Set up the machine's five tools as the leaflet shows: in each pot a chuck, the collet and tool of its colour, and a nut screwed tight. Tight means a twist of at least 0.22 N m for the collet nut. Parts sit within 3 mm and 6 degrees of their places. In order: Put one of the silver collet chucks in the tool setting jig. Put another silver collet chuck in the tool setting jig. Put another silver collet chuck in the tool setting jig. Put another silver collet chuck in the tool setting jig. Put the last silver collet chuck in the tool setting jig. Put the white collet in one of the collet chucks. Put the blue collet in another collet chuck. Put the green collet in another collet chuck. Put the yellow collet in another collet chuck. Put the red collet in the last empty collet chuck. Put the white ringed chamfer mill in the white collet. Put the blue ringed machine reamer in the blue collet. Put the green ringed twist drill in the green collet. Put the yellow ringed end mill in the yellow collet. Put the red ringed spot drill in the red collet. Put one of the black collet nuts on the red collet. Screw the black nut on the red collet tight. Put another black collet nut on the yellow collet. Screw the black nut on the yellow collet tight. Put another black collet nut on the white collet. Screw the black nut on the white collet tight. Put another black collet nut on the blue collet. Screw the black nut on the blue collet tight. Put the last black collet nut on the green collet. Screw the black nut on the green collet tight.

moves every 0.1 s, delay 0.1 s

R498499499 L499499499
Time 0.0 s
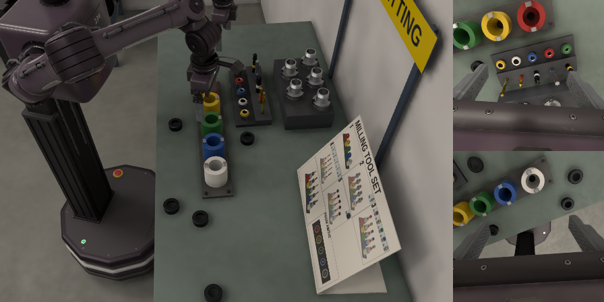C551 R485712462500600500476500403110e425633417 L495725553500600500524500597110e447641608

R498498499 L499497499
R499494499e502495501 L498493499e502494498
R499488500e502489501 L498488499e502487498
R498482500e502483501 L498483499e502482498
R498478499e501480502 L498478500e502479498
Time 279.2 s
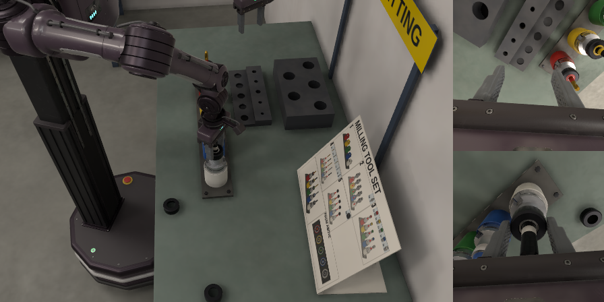C551 R489756457500600500451500413050e460630417 L518718558500600500418500443065e466628606

hold
hold
hold
R499499500500523500500
R499499500500546500500
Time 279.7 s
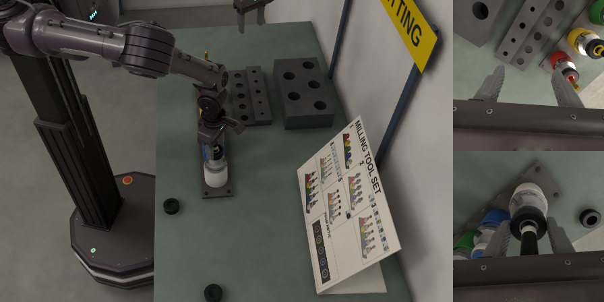C551 R489756457500600500448500415050e460630417 L518718558500600500418500443065e466628606

R499499500500553500500
R499499500500554500500
R499499500500554500500e491524485
R499499500500554499500
R499499500500554499500
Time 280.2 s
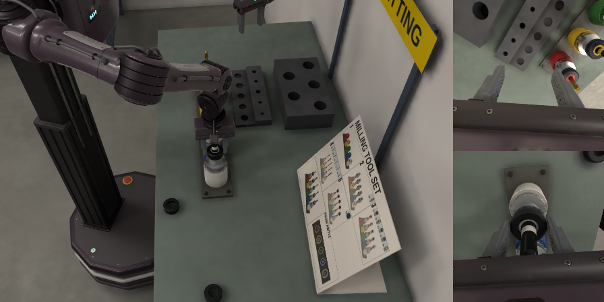C551 R489756457500600499400500509050e456643408 L518718558500600500418500443065e466628606

R499499500501554499500
R500499500501554499500
R500498500500554499500
R500498500500554499500
R500498500500553499500e496511498
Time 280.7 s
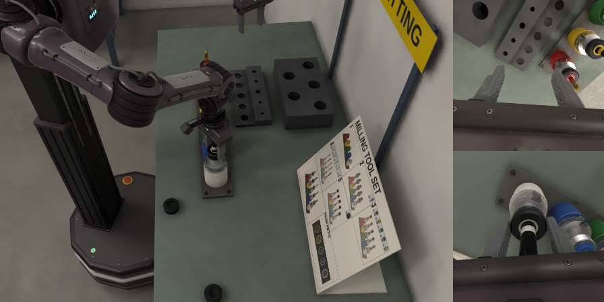C551 R489756457500600500456500590050e451652404 L518718558500600500418500443065e466628606

R500498500500553499500
R500498500499554499500
R500498500499554499500e496511501
R500498499500553499500
R500498499500553500500
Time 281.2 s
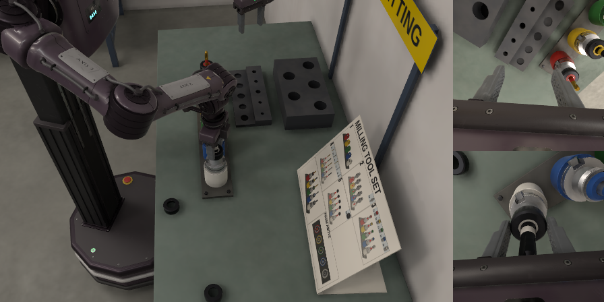C551 R489756457500600500545500589050e449657403 L518718558500600500418500443065e466628606

R500498499500554500500
R499498499499553500500
R499498499499553500500e498508503
R499498499500554500500e500504503
R499498499500553500500e502500503
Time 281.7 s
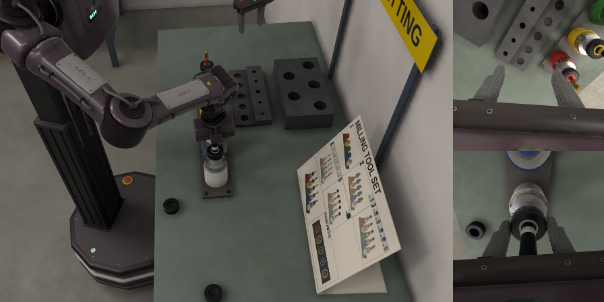C551 R489757457500600500600500498050e445664403 L518718558500600500418500443065e466628606

R499498499500553500500e504496503
R499498499500554500500e503498503
R499498499500554500500e502499502
R499498499500553500500e501500502
R499498499500553500500e502500502
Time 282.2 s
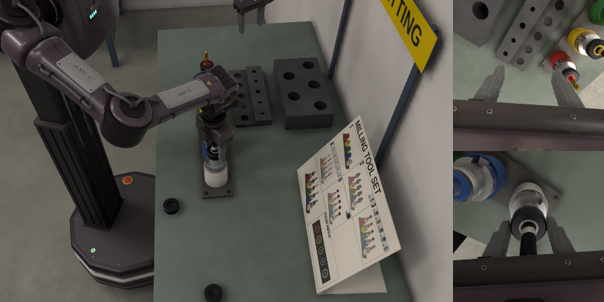C551 R489757457500600500559500419050e446663403 L518718558500600500418500443065e466628606

R499498499500553500500e501501502
R499498500500554500500
R499498500500552500510
R499498500500542499509
R499498500500531499500e499504502
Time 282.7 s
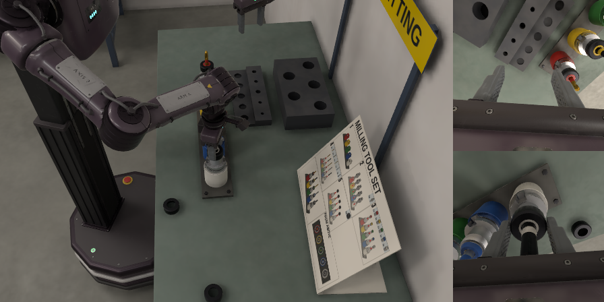C551 R489757457500600500465500406050e444666403 L518718558500600500418500443065e466628606

R499498500500527500500
R499497500500522500500e494514505
R497499499500496500500
R497501498500465500500e505493500
R499500499500451500500e513480499
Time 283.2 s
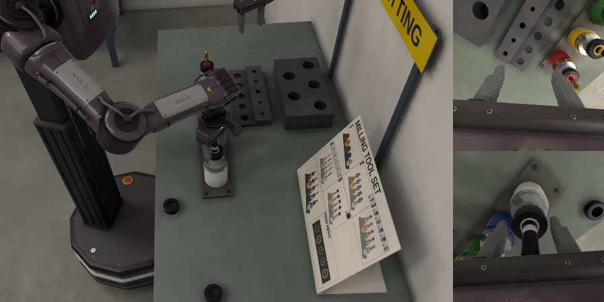C551 R489756457500600500456500410059e443669403 L518718558500600500418500443065e466628606

R499499499500448500500e514477500
R499499499500448500500
R498499499500448500500
R498499499500448500500e508487503
R498499499500448500500
